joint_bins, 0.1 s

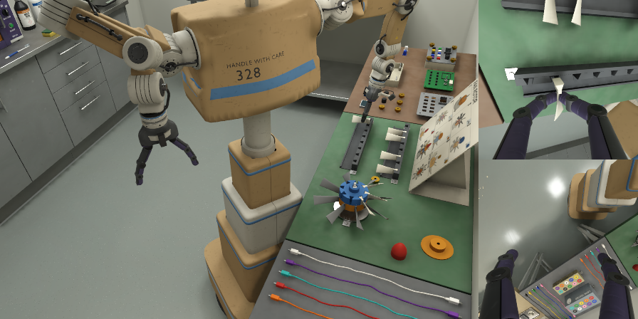R joints -16 131 20 132 -61 28 63, 272 -384 1167, 0 0 -100, 0 100 0, 126, tips 0 -74 146, 0 74 147. L joints 37 93 -137 98 10 11 -141, -21 509 843, 2 -28 -96, 66 -71 22, 0, tips 0 7 145, 0 -7 146. Torso joints 639. Base. Camera 1056 -497 1809, -72 28 -63, 42 90 -8

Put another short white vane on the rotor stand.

127 128 128 128 128 127 128 255 128 128 128 128 128 128 123 138 144 143 117 122 130 0 128 128 128 128 128 128 129 128 128 128
